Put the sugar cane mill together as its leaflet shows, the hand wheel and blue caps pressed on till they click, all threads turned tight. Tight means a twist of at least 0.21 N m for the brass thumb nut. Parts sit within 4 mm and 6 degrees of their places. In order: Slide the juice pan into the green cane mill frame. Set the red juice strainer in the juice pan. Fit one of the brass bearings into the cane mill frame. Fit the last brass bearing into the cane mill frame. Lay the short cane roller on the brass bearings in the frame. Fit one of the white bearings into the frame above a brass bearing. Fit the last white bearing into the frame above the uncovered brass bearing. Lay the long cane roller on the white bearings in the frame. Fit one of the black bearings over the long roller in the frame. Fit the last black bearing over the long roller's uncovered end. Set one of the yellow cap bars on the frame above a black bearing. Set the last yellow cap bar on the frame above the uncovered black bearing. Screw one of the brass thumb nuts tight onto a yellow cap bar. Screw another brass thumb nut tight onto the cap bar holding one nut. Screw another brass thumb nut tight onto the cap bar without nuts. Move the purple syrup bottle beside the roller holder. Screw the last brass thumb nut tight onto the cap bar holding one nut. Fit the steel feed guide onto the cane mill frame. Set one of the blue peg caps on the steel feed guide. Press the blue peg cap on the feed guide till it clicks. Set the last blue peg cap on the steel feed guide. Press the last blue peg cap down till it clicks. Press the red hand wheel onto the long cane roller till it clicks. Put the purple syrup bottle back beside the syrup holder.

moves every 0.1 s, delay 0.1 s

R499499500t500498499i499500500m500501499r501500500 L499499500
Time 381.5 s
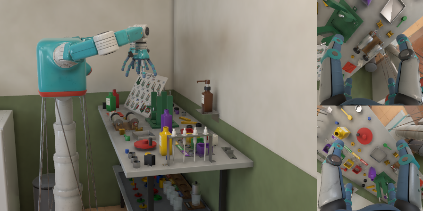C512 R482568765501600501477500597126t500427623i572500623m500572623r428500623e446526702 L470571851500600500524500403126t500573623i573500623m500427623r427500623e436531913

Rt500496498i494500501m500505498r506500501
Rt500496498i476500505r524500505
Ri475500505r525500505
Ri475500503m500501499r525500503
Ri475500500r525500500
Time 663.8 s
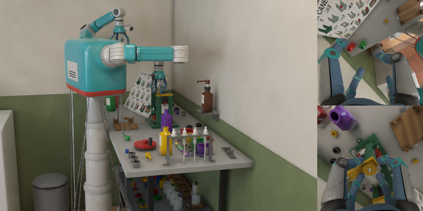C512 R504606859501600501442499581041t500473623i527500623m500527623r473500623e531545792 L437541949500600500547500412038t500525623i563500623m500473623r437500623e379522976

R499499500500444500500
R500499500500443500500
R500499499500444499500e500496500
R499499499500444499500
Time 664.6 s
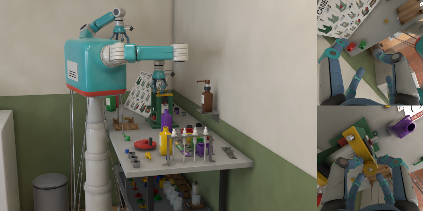C512 R504606860500600502425501434041t500473623i527500623m500527623r473500623e531543792 L437541949500600500547500412038t500525623i563500623m500473623r437500623e379522976

R499498499500443499500e499496501
R499498499500444499500
R499499500500444500500
R500499500500447500500
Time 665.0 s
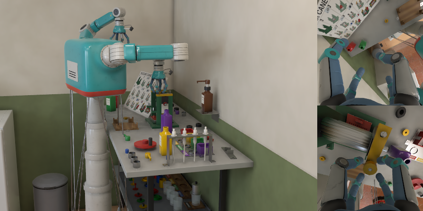C512 R504606859500600501499501400041t500473623i527500623m500527623r473500623e531542792 L437541949500600500547500412038t500525623i563500623m500473623r437500623e379522976

R500499500500467500500
R499498499500488500500
hold
hold
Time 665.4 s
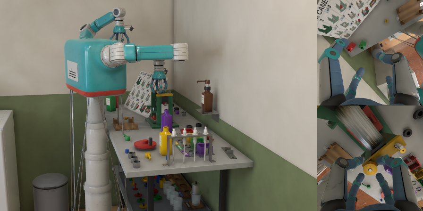C512 R504606859500600501528501404041t500473623i527500623m500527623r473500623e531542792 L437541949500600500547500412038t500525623i563500623m500473623r437500623e379522976

Rt500505500i496500500m500496500r504500500
R500499500500501499500t500506500i495500500m500495500r505500500
Rt500506500r505500500
R499499500500501500500t500506500i495500500m500495500r505500500
Rt500506500i495500500m500495500r505500500
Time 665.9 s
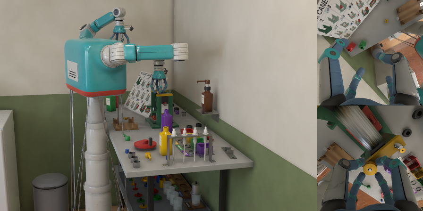C512 R504606859501600501527501404031t500478623i523500623m500523623r477500623e530542792 L437541949500600500547500412038t500525623i563500623m500473623r437500623e379522976

R499499499500501500500t500504500i495500500m500495500r505500500
R499499499500501500500t500500499i497500500m500499500r505500500
R499499499500505500500t500506498i494500498m500494498r505500498
R499499499500524500500t500513494i485500493m500485493r514500493
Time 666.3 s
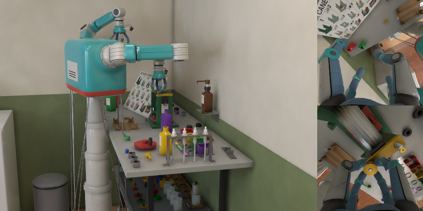C512 R504606860501600501526501403027t500480624i521500624m500521624r480500624e530542792 L437541949500600500547500412038t500525623i563500623m500473623r437500623e379522976

R500499499500544500500t500519491i477500487m500477488r522500487e500499500
R500499499500554500500t500519490i475500485m500476486r523500486
R500498499500556500500i476500486
R499498499501557501500i477500487
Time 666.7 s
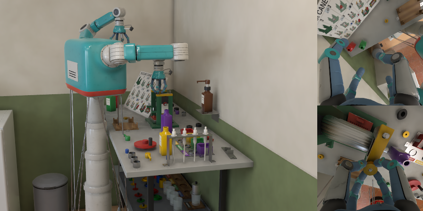C512 R504606860501600501463501407023t500482623i519500622m500519623r482500623e530543792 L437541949500600499547500412038t500525623i563500623m500473623r437500623e379522976

R499498499501557501500r522500487
R499498499500556500500e500499501
R499498499499557500500
R499498499500557501500
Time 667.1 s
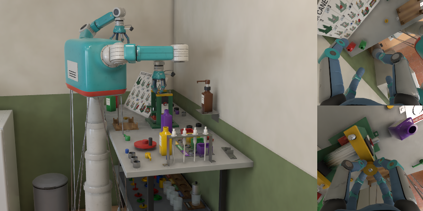C512 R504607860501600501406501466023t500482623i519500622m500519623r482500623e530543792 L437541949500600500547500412038t500525623i563500623m500473623r437500623e379522976

R499498499501556501500
R499498499500556500500
R499498499500556500500e500498501
R499498499500556501500
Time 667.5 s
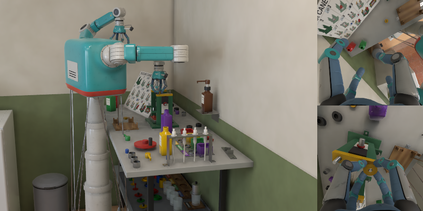C512 R504607860501600501412500547023t500482623i519500622m500519623r482500623e531544792 L437541949500600500547500412038t500525623i563500623m500473623r437500623e379522976

R498498499501556501500
R498498499500556500500
R498498499500556500500
R498498500501556501500
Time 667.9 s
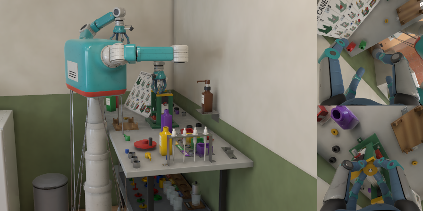C512 R504607859501600501485499599023t500482623i519500622m500519623r482500623e531545792 L437541949500600499547500412038t500525623i563500623m500473623r437500623e379522976

R498498500501557501500
R499498500500556500500
R499498500500557500500e500501500
R499498500501556500500
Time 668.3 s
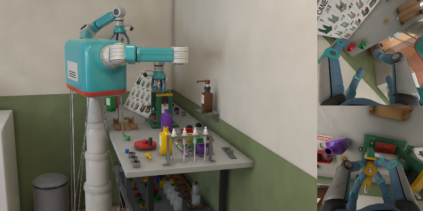C512 R504607859501600501555499583023t500482623i519500622m500519623r482500623e530547792 L437541949500600500547500412038t500525623i563500623m500473623r437500623e379522976

R499498500501556500500
R499498500501556500500
R499498500501556500500e500500500
R499498500501557500500
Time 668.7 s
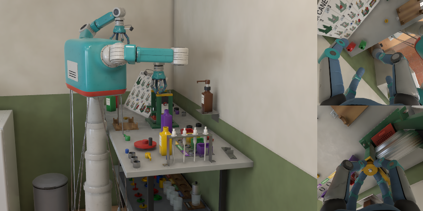C512 R504607859501600501599499515023t500482623i519500622m500519623r482500623e530548792 L437541949500600500547500412038t500525623i563500623m500473623r437500623e379522976

R499498500500556501500
R499498500500556501500
R499498500500553500500
R499498500500534500500
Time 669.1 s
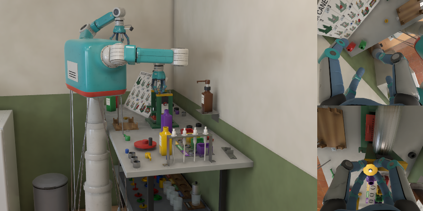C512 R504607859500600501578501437023t500482623i519500622m500519623r482500623e530549792 L437541949500600500547500412038t500525623i563500623m500473623r437500623e379522976

hold
hold
R500498500500500499500
hold
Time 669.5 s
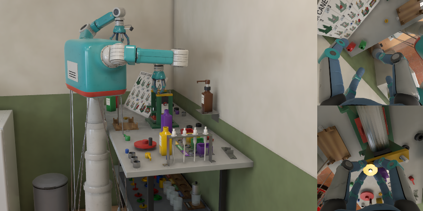C512 R504607860500600501564501423023t500482623i519500622m500519623r482500623e530550792 L437541949500600500547500412038t500525623i563500623m500473623r437500623e379522976

hold
Rt500514493i483499491m501482491r517499491
R500498500500499500500t500505498i494500498m500494498r506500498
Rt500499500i501500500m500501500r499500500
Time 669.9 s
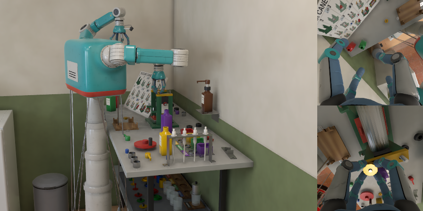C512 R504607860500600501564501423024t500482623i519500623m500519623r482500623e530550792 L437541949500600500547500412038t500525623i563500623m500473623r437500623e379522976

Rt500498500i502500500m500502500r498500500
R499499499500499500500t500497500i503500500m500503500r497500500
R499499499500495500500t500496500i504500500m500504500r497500500
R499499499500476500500t500492500i507500500m500507500r494500500
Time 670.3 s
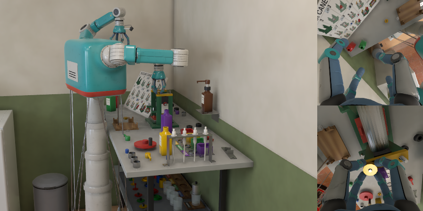C512 R504607860500600501567501426030t500478624i522500623m500522623r478500623e530550792 L437541949500600500547500412038t500525623i563500623m500473623r437500623e379522976

R499499499500456499500t500494499i505500500m500505500e500494501
R499499499500446499500
R499498500500444500500
R500499500500444500500
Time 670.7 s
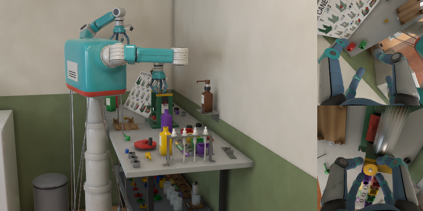C512 R503607859501600501599500490041t500473623i527500623m500527623r473500623e530548792 L437541949500600500547500412038t500525623i563500623m500473623r437500623e379522976

R500499500500444499500
R500499499500443499500
R499498499499444500500
R499498500499443500500e500493502
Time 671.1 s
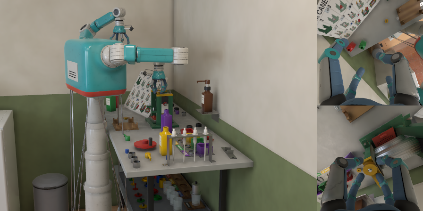C512 R504607859500600501575499566041t500473623i527500623m500527623r473500623e531547792 L437541949500600500547500412038t500525623i563500623m500473623r437500623e379522976

R499499500500443499500
R499499500500444499500
R499499499500444500500
R499499499500444500500
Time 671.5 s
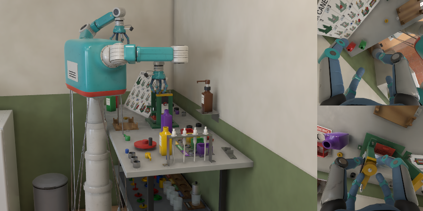C512 R504607860501600501501499600041t500473623i527500623m500527623r473500623e531545792 L437541949500600500547500412038t500525623i563500623m500473623r437500623e379522976

R500499499500443499500
R499499500500443499500
R499498500499444499500
R499498500499444499500e500494502
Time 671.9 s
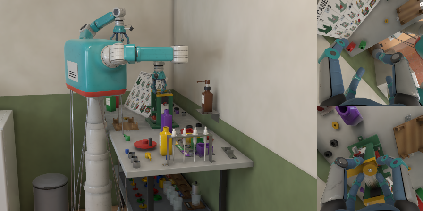C512 R504607859501600501426500568041t500473623i527500623m500527623r473500623e531545792 L437541949500600500547500412038t500525623i563500623m500473623r437500623e379522976

R499499500500443500500
R499499500500444500500
R500499499500444499500
R500498499500443499500
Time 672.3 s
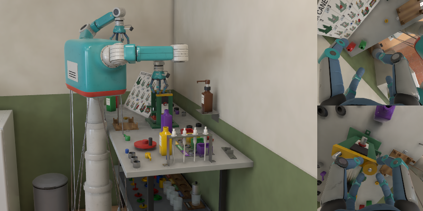C512 R504607860501600501400501491041t500473623i527500623m500527623r473500623e531544792 L437541949500600500547500412038t500525623i563500623m500473623r437500623e379522976

R499499499500443500500
R499499500500444500500e500496501
R499499500500444499500
R499498500500444499500
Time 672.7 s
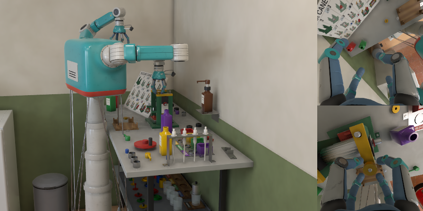C512 R504607860501600501440502420041t500473623i527500623m500527623r473500623e530542792 L437541949500600500547500412038t500525623i563500623m500473623r437500623e379522976

R499499499500443499500
R500498500500443499500
R500498500500448500500
R499499500500467500500
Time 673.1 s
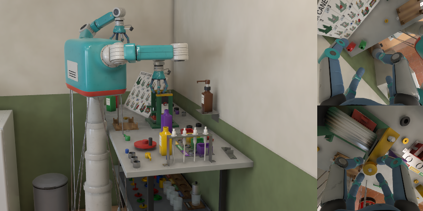C512 R504607860501600501518501402041t500473623i527500623m500527623r473500623e530542792 L437541949500600500547500412038t500525623i563500623m500473623r437500623e379522976

R499499499
R499499499500498500500
hold
hold
Rt500503500i496500500m500496500r504500500
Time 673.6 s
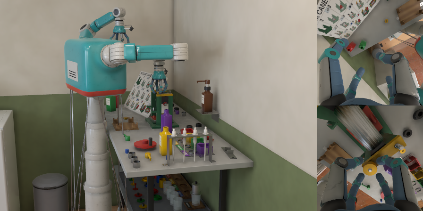C512 R504607860500600502528501404040t500473623i526500623m500527623r473500623e531542792 L437541949500600500547500412038t500525623i563500623m500473623r437500623e379522976

R499498500500501500500t500504500m500495500r505500500
Ri496500500m500495500r505500500
R499499500500501500500t500504500i496500500m500495500r505500500
R499499499500501500500t500504500i496500500m500495500r505500500
R500499499500501500500i496500500m500495500r505500500
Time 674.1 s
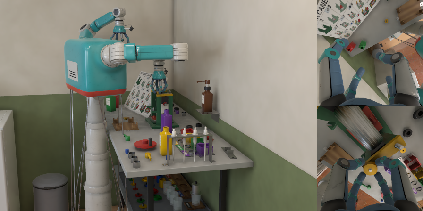C512 R504607860500600501527501404031t500477623i522500623m500522623r479500623e530542792 L437541949500600500547500412038t500525623i563500623m500473623r437500623e379522976

R500498499500501500500t500504500i495500500m500495500r506500500
R499499500500505500500t500504501i495500500m500497500r501500500
R499499500500525500500t500501500i499500500m500498499r502500499
R499499500500546500500t500505497i490500495m500489494r511500494e499500501
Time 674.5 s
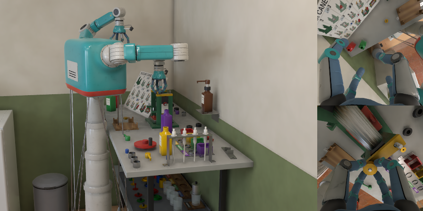C512 R504607860500600501519501402025t500481624i520500624m500519624r481500624e530543792 L437541949500600500547500412038t500525623i563500623m500473623r437500623e379522976

R499499499500556500500t500510494i483500491m500481490r519500490
R499498500500559500500t500511494i483500491m500481490r519500490
R499498500500560500500m500482491
R499498500501559500500r518500491e500499500
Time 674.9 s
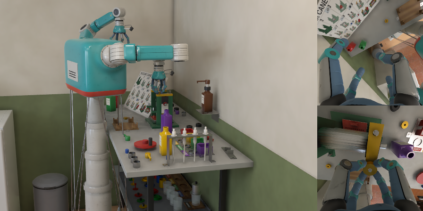C512 R504607860501600501440501420022t500482622i518500623m500518623r482500623e530544792 L437541949500600500547500412038t500525623i563500623m500473623r437500623e379522976

R499498499501559500500
R500498499500560501500
R500498500500560501500
R499498499500559500500
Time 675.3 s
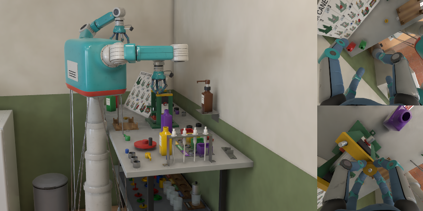C512 R504607860500600501400500495022t500482622i518500623m500518623r482500623e531544792 L437541949500600500547500412038t500525623i563500623m500473623r437500623e379522976

R499498499500559500500e500498501
R499498499500560501500t500511494i482500490m500480490r520500489
R499498499500560501500t500513493i479500488m500478488r523500487
R499498499500560500500t500515492i477500487m500476486r525500486
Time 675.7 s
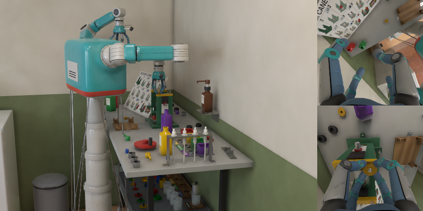C512 R504607860500600501431499572023t500481622i518500622m500517623r482500623e531544792 L437541949500600499547500412038t500525623i563500623m500473623r437500623e379522976

R499498499500561500500
R499498499500561500500
R499498499500561500500
R499498499501561501500
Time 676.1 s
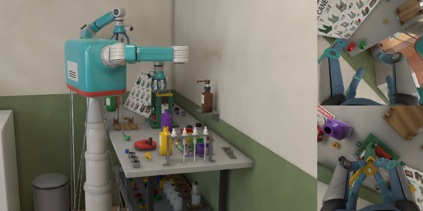C512 R504607860501600501512499599023t500481622i518500622m500518623r482500623e530546792 L437541949500600499547500412038t500525623i563500623m500473623r437500623e379522976

R499498499501561501500e500500499
R498498498500561501500t500517491i478500487m500479488
R498498498500561500500
R498498499500560500500
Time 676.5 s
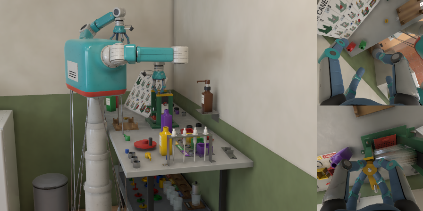C512 R504607860501600501584499554023t500481622i518500623m500518623r482500623e531547792 L437541949500600500547500412038t500525623i563500623m500473623r437500623e379522976

R498499499501560501500t500516492m499477487
R499499500501556501500t500512494i480500489m499480489r521500488
R499499500500537500500t500513493i478500488m499477487r523500486
Rt500515492i477500487r525500485
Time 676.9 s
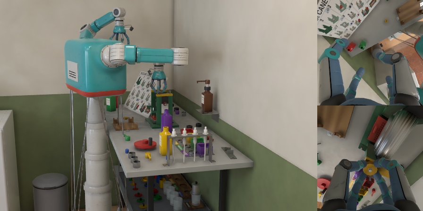C512 R504607859500600502597500477023t500481622i519500622m500518623r482500623e530548792 L437541949500600500547500412038t500525623i563500623m500473623r437500623e379522976

R498499500500504500500m499476486
Rt500516492r524500486
hold
Rt500512495i480500491m500482491r517500491
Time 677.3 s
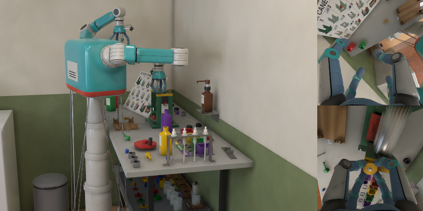C512 R504607859501600501596499471023t500480622i520500623m500517623r484500623e530548791 L437541949500600500547500412038t500525623i563500623m500473623r437500623e379522976

Rt500504499i493500498m500494498r506500498
Rt500499500i501500500m500501500r499500500
Rt500498500i502500500m500502500r498500500
Rt500497499i503500499m500503499r497500499
R499499501t500496499i504500499m500503499r497500499
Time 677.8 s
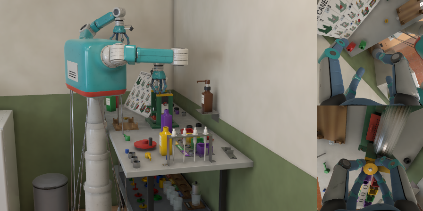C512 R504607859501600501595500470029t500478623i523500623m500520623r480500624e530549792 L437541949500600500547500412038t500525623i563500623m500473623r437500623e379522976

Rt500496500i504500500m500507500r492500499
Rm500507500r492500500
Rt500498501m500505500r495500500
Rm500502500
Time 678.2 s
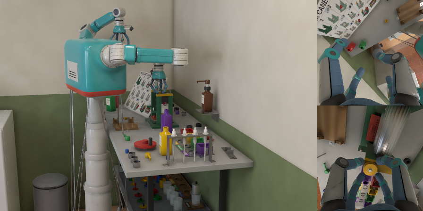C512 R504607860501600501595500470039t500474622i526500623m500527623r473500623e530549792 L437541949500600500547500412038t500525623i563500623m500473623r437500623e379522976

hold
hold
R499492499
R499486499
R500484500
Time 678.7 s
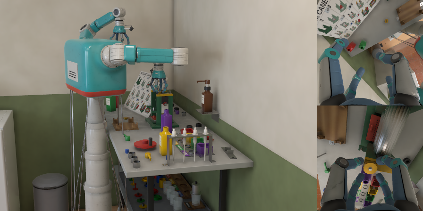C512 R504603859501600501596500470040t500473623i526500623m500527623r473500623e531547792 L437541949500600500547500412038t500525623i563500623m500473623r437500623e379522976

R500485500
R499490500
R499495499
hold
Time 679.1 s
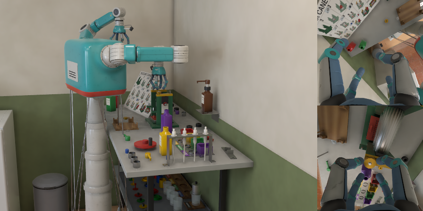C512 R504600859501600501596500470040t500473623i526500623m500527623r473500623e531545792 L437541949500600500547500412038t500525623i563500623m500473623r437500623e379522976

hold
R499494499500493500500t500497500i503500500m500502500r497500500
R500490495500484500500
R501491486500472500500i503500500e502492485
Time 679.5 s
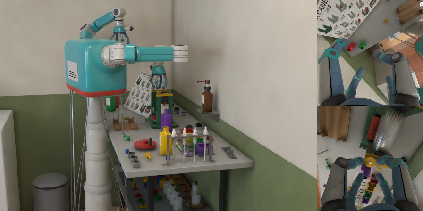C512 R504598859501600501598500481043t500472623i528500623m500528623r471500623e531544791 L437541949500600499547500412038t500525623i563500623m500473623r437500623e379522976

R502497475500461500500
R503508465500455500500m500501500
R504518458500452500500
R504522454499451499500
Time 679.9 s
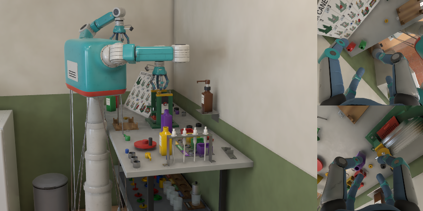C512 R505601845500600502590499544045t500471623i530500623m500529623r470500623e532544776 L437541949500600499547500412038t500525623i563500623m500473623r437500623e379522976

R504522454499452499500
R504522455499452500500
R504522456500451500500e489498454
R504522455500451500500
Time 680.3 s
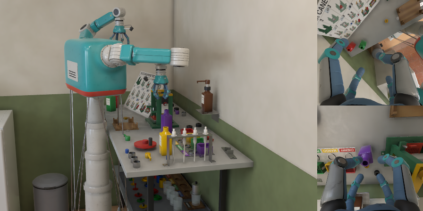C512 R508612825501600501539499592045t500471623i530500623m500530623r470500623e528546756 L437541949500600499547500412038t500525623i563500623m500473623r437500623e379522976

R504521455499451500500
R503522455499451500500
R504522455499451500500
R504522455500451500500
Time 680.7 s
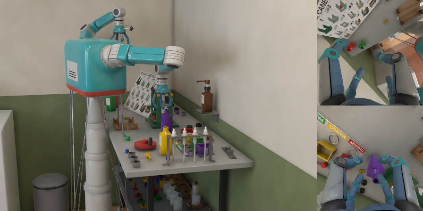C512 R510622806500600501469500595045t500471623i530500623m500530623r470500623e520544738 L437541949500600499547500412038t500525623i563500623m500473623r437500623e379522976

R504522455500451500500
R504522455500451500500
R505521455500451500500
R505521455500450500500
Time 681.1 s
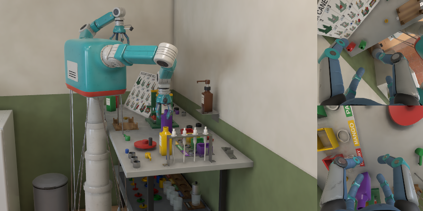C512 R512632786500600501413500550045t500471623i530500623m500530623r470500623e509540724 L437541949500600499547500412038t500525623i563500623m500473623r437500623e379522976

R504522455500451500500
R504522455500451500500
R505521456500451500500
R505521457500452500500
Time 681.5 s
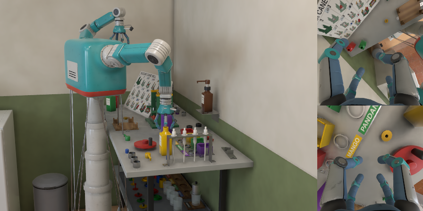C512 R514642767500600501402500480045t500471623i530500623m500530623r470500623e501536718 L437541949500600500547500412038t500525623i563500623m500473623r437500623e379522976

R504520459500456499500
R503515468500466499500
R502509479500477500500
R501503490500488500500
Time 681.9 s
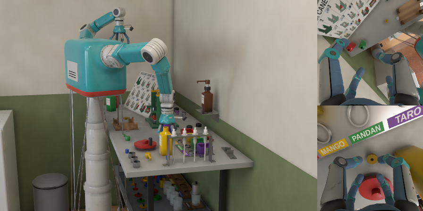C512 R516649753500600500424500434046t500471623i530500623m500530623r470500623e499536715 L437541949500600500547500412038t500525623i563500623m500473623r437500623e379522976

R500500497
hold
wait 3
R500499501
hold
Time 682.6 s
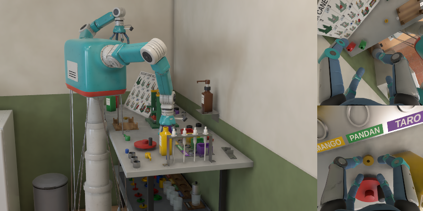C512 R516649752500600500427500432046t500471623i530500623m500530623r470500623e498536715 L437541949500600500547500412038t500525623i563500623m500473623r437500623e379522976

hold
hold
R499503502e506501504
R499507503e508505505
